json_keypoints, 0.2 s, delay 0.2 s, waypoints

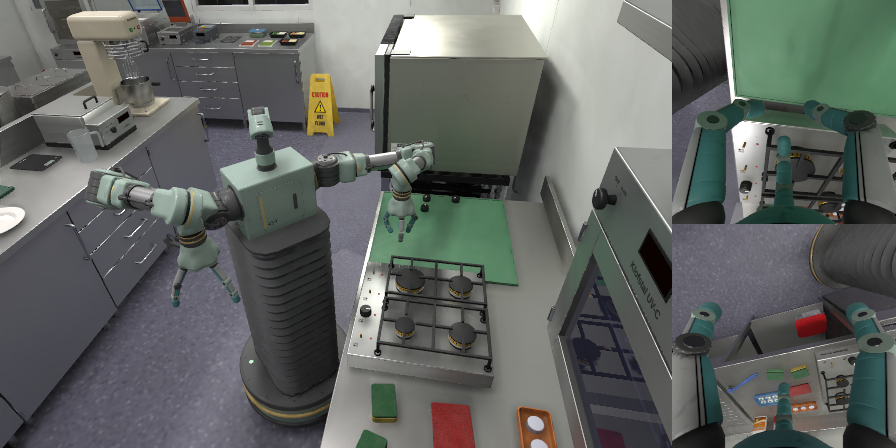R 416 -346 352, 0 0 -100, 0 100 0, 142, tips 0 -82 147, 71 41 147, -71 41 147. L 330 333 156, 1 0 -100, 11 99 0, 51, tips 0 34 147, 29 -17 147, -29 -17 147. Base. Camera 1221 -453 1080, -69 41 -60, 54 84 -5
{"right": {"points": [416.2, -346.1, 472.3, 416.0, -426.9, 352.1, 416.2, -264.8, 352.4], "thumb": [0.0, -81.8, 146.7], "index": [70.7, 40.8, 146.7], "middle": [-70.7, 40.8, 146.7]}, "left": {"points": [329.3, 333.4, 276.2, 333.7, 368.6, 156.1, 326.0, 297.7, 156.2], "thumb": [0.0, 33.8, 146.7], "index": [29.2, -17.0, 146.7], "middle": [-29.1, -16.6, 146.8]}, "base": [0.0, 0.0, 0.000]}

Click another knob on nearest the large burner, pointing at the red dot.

{"right": {"points": [416.0, -346.0, 472.3, 416.0, -426.9, 352.2, 416.2, -264.8, 352.4]}, "left": {"points": [264.2, 434.3, 266.2, 268.7, 469.9, 146.3, 259.7, 399.2, 146.1], "thumb": [0.0, 33.9, 146.7], "index": [29.1, -16.8, 146.8], "middle": [-29.1, -16.4, 146.9]}, "base": [0.2, -0.2, 0.000]}
